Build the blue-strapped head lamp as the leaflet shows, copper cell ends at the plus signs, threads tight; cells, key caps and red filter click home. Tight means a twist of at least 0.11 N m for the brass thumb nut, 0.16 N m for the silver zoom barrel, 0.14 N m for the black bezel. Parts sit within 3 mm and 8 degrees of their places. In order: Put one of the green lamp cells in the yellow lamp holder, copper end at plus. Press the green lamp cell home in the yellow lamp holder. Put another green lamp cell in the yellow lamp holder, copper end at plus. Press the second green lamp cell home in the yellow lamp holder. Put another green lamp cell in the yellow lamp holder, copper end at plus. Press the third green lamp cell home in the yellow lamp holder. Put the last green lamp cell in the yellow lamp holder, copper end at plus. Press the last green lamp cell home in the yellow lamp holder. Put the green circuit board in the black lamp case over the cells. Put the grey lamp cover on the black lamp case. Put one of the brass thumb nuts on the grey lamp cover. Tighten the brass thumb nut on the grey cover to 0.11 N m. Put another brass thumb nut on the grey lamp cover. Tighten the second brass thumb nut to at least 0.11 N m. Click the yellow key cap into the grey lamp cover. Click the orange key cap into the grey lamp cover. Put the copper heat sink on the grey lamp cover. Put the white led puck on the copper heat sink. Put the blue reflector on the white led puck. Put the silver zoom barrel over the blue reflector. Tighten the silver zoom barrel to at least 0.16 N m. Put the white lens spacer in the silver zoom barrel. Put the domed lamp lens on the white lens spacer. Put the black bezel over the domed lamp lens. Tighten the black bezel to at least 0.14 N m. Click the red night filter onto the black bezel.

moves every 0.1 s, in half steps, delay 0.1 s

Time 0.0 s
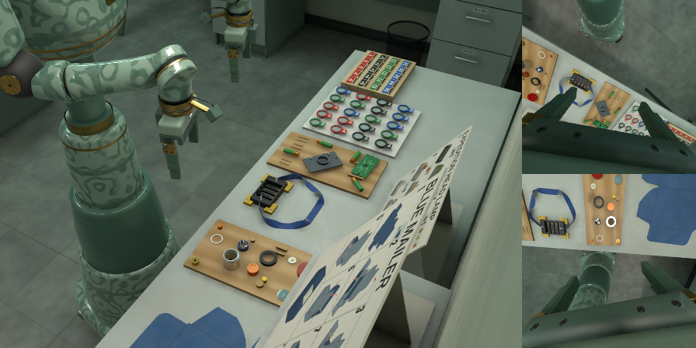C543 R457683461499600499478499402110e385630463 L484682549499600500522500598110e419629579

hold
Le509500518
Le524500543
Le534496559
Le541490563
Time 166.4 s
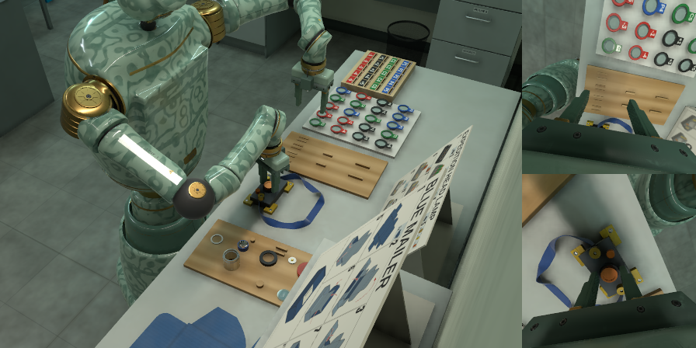C543 R502753511500600499435500576033e460704453 L533726566499600500587501450068e525669638

hold
hold
R498488499
R499476496500502500500
R505470472500512500500
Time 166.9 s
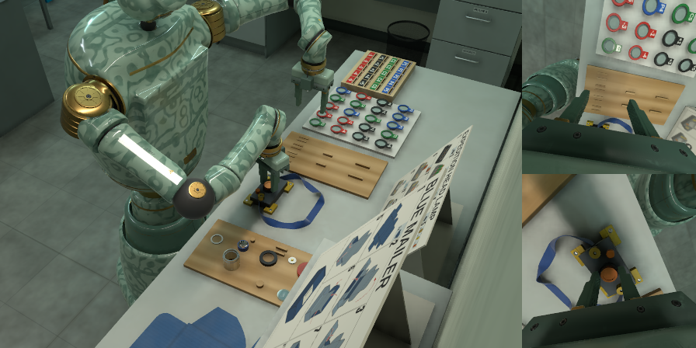C543 R502751510500600499435501576033e461702452 L533726566499600500587501450068e525669638

R512470441500524500500
R519478412500536500500e473484452
R523490394500542500500
R523498386499544502500
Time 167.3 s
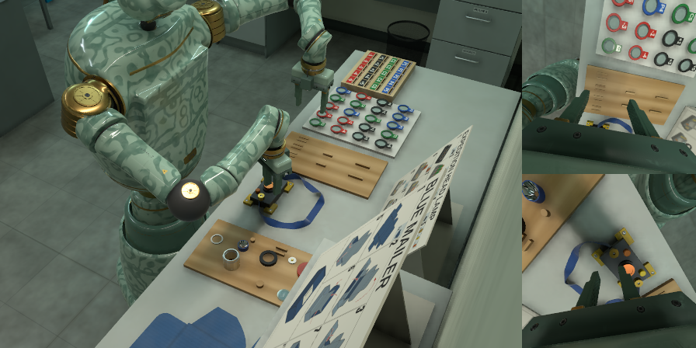C543 R506746496500600500452501588033e455699442 L533726566499600500587501450068e525669638

R525500386500546500500
R525506386500546500500
R523512388498544499500
R522516391498544499500
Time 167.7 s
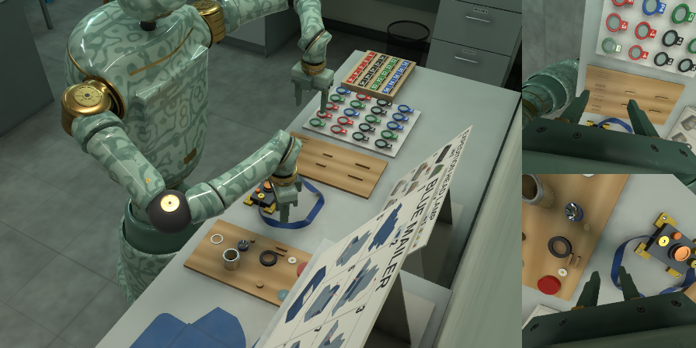C543 R511747471499600500485500599033e448697434 L533726566499600500587501450068e525669638

R521520400498540499500
R517526426498530499500
R510526455498518499500
R504514480
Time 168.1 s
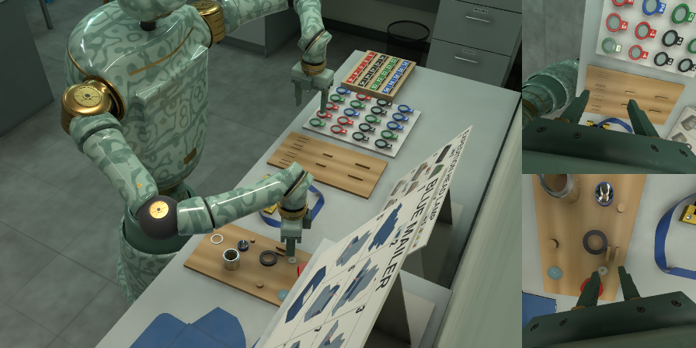C543 R515752451499600500512500599033e446698433 L533726566499600500587501450068e525669638

R501504496501502498500
hold
hold
hold
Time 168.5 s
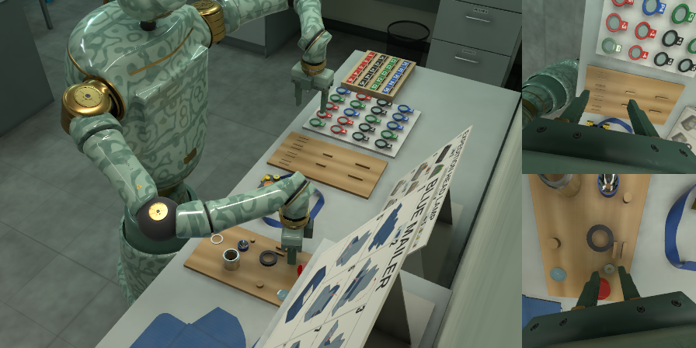C543 R515753450500600500514500599033e445699433 L533726566499600500587501450068e525669638

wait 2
R499510502
R499522502
R499522502
R499516502
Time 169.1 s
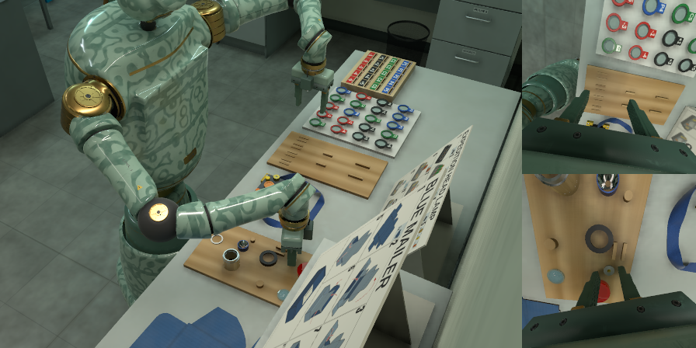C543 R515756450500600500514500599033e445700433 L533726566499600500587501450068e525669638

hold
hold
hold
hold
hold
